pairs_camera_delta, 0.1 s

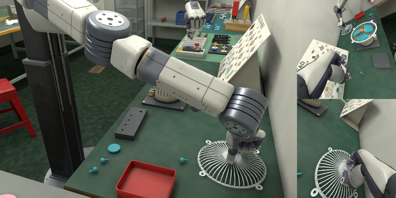R 222 149 636, 0 88 48, 55 -40 74, 10, tips 17 29 106, 18 66 108, 6 43 75, -10 40 66, -21 39 60. L 185 -280 1072, 0 88 48, -20 -47 86, 5, tips 15 -32 125, 15 -62 125, 6 -43 74, -10 -40 66, -21 -39 60. Base. Camera 459, 0 -88 -48

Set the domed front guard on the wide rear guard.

R: position x=+0 y=+1 z=+1 grip=-1 thumb thumb_x=+0 thumb_y=+2 thumb_z=+0 index index_x=+0 index_y=-3 index_z=+0 middle middle_x=+0 middle_y=+0 middle_z=-1 ring ring_x=+0 ring_y=+0 ring_z=+0 little little_x=+0 little_y=+0 little_z=+0 | L: position x=+0 y=+0 z=+0 thumb thumb_x=+0 thumb_y=+0 thumb_z=+0 index index_x=+0 index_y=+0 index_z=+0 middle middle_x=+0 middle_y=+0 middle_z=+0 little little_x=+0 little_y=+0 little_z=+0 | base forward=+0 left=+0 turn_left=+0.0
